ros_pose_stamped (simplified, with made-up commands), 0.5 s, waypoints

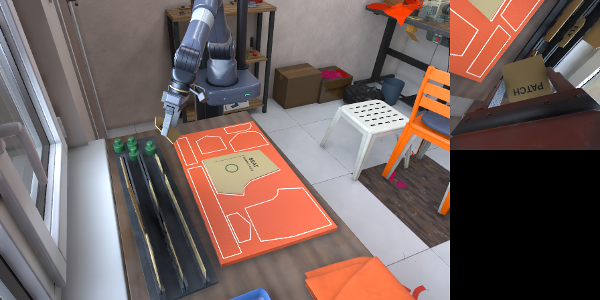R 564 -373 884, 12 -38 -92, 84 -46 30, 89. Base. Camera 1431 -516 1450, -74 29 -61, 36 93 0
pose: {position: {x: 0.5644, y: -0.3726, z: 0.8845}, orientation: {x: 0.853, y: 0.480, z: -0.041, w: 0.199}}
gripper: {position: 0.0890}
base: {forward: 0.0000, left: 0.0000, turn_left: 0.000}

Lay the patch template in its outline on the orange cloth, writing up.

pose: {position: {x: 0.5432, y: -0.2892, z: 0.8445}, orientation: {x: 0.955, y: 0.242, z: 0.149, w: 0.084}}
gripper: {position: 0.0797}
base: {forward: 0.0000, left: -0.0001, turn_left: 0.000}
